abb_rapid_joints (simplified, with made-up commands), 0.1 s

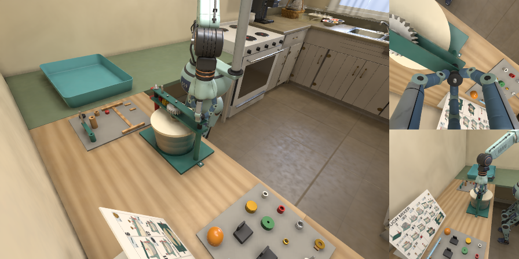R joints -46 38 77 -4 61 -45, 406 428 243, 0 0 -100, -6 100 0, 22, tips 0 -17 146, 18 9 146, -17 10 145. Torso joints 306. Base. Camera 828 818 661, -55 -53 -64, -74 67 7
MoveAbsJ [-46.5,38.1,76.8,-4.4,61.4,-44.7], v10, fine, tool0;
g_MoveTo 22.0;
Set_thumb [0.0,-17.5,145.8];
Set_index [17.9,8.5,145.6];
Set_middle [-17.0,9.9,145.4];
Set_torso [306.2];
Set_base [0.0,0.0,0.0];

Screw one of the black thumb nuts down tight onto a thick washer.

MoveAbsJ [-46.5,37.9,77.0,-4.4,61.2,-34.1], v20, fine, tool0;
g_MoveTo 7.3;
Set_thumb [0.0,9.4,129.2];
Set_index [-16.4,-9.2,119.8];
Set_middle [15.5,-8.4,120.5];
Set_base [0.0,-0.1,0.0];
